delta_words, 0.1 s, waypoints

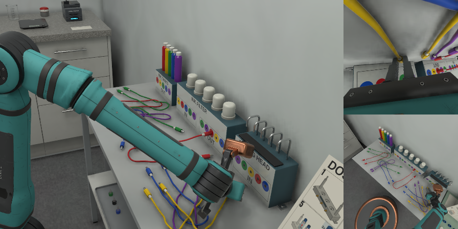R 189 694 852, 38 65 66, -87 0 49, 13. Camera 710, 1 46 89, 100 -2 0

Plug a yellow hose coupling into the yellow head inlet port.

R left 4 up 28 near 1 cw 5 close 12
